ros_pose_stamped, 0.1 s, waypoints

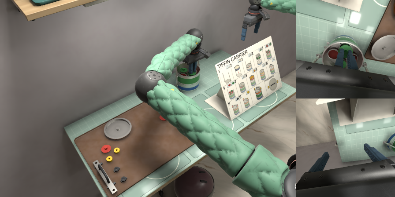R 733 -518 241, 0 0 -100, 1 100 0, 110. L 824 -156 124, 0 0 -100, 7 100 0, 12. Base. Camera 65 690 946, 61 -42 -67, -62 -78 -8
right_pose: {position: {x: 0.7326, y: -0.5183, z: 0.2407}, orientation: {x: -0.003, y: -1.000, z: 0.000, w: 0.002}}
right_gripper: {position: 0.1100}
left_pose: {position: {x: 0.8242, y: -0.1564, z: 0.1240}, orientation: {x: -0.033, y: -0.999, z: 0.000, w: 0.001}}
left_gripper: {position: 0.0125}
base: {forward: 0.0000, left: 0.0000, turn_left: 0.000}

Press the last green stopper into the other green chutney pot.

right_pose: {position: {x: 0.7323, y: -0.5194, z: 0.2404}, orientation: {x: 0.000, y: -1.000, z: 0.000, w: 0.001}}
left_pose: {position: {x: 0.8238, y: -0.1567, z: 0.1225}, orientation: {x: -0.033, y: -0.999, z: 0.002, w: -0.001}}
left_gripper: {position: 0.0000}
base: {forward: 0.0000, left: 0.0000, turn_left: -0.001}
